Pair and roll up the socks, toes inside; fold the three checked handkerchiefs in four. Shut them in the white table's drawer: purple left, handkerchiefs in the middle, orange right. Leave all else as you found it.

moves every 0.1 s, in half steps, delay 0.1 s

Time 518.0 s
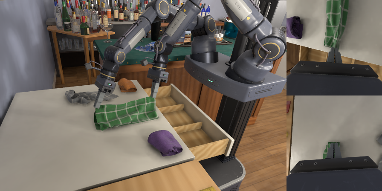C530 R455613417469587462453520586002e519521488 L517613443486594470457522588002e566490455

R490530531493494495500 L489530530491498496500
R489528530491496495500 L489528528491498496500
R491526529491496495500 L491526529493498497500
R489524528493496495500 L491526529494498498500
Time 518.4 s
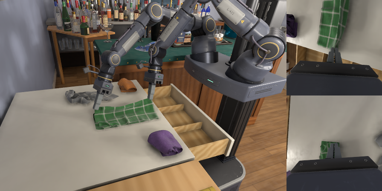C530 R452620424474586457451527583002e513526497 L514620450490592463456529585002e562499463

R490524526495498496500 L490524526494498498500
R493524525497498497500 L491522524494498498500
R493524525497498497500 L491524524494500498500
R491520524495498496500 L491522524494500498500
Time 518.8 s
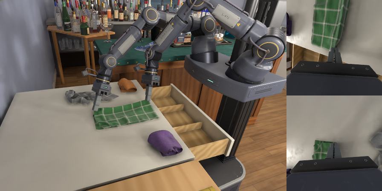C530 R449626430478585453450532581002e509534505 L511626456492591459456534583002e560509470

R492516521 L493516519
R497510514498498499500 L497512514498498499500
R500502504 L500504506
hold
